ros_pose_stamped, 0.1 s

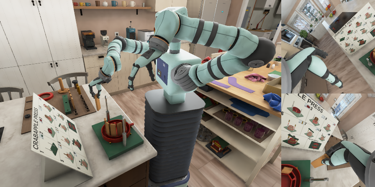R 487 117 235, 1 3 -100, 93 -37 0, 4, tips 13 31 106, 19 49 106, 2 47 105. L 311 392 422, 0 0 -100, -91 -42 0, 81, tips 13 10 103, 18 -89 104, 3 -90 105. Base. Camera 433 847 644, -22 -84 -49, -97 24 1
right_pose: {position: {x: 0.4873, y: 0.1175, z: 0.2353}, orientation: {x: -0.826, y: -0.563, z: -0.011, w: 0.008}}
right_gripper: {position: 0.0045}
right_thumb: {thumb_x: 0.0132, thumb_y: 0.0310, thumb_z: 0.1057}
right_index: {index_x: 0.0185, index_y: 0.0493, index_z: 0.1065}
right_middle: {middle_x: 0.0023, middle_y: 0.0469, middle_z: 0.1049}
left_pose: {position: {x: 0.3111, y: 0.3923, z: 0.4223}, orientation: {x: 0.842, y: -0.539, z: 0.000, w: 0.002}}
left_gripper: {position: 0.0806}
left_thumb: {thumb_x: 0.0127, thumb_y: 0.0103, thumb_z: 0.1033}
left_index: {index_x: 0.0178, index_y: -0.0890, index_z: 0.1043}
left_middle: {middle_x: 0.0034, middle_y: -0.0895, middle_z: 0.1052}
base: {forward: 0.0000, left: 0.0000, turn_left: 0.000}

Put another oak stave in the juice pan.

right_pose: {position: {x: 0.4580, y: 0.1506, z: 0.2367}, orientation: {x: -0.859, y: -0.512, z: -0.014, w: 0.009}}
right_gripper: {position: 0.0000}
right_thumb: {thumb_x: 0.0134, thumb_y: 0.0498, thumb_z: 0.0987}
right_index: {index_x: 0.0179, index_y: 0.0421, index_z: 0.1042}
right_middle: {middle_x: 0.0038, middle_y: 0.0366, middle_z: 0.0995}
left_pose: {position: {x: 0.3111, y: 0.3920, z: 0.4224}, orientation: {x: 0.842, y: -0.540, z: 0.001, w: 0.002}}
base: {forward: 0.0001, left: 0.0002, turn_left: 0.000}
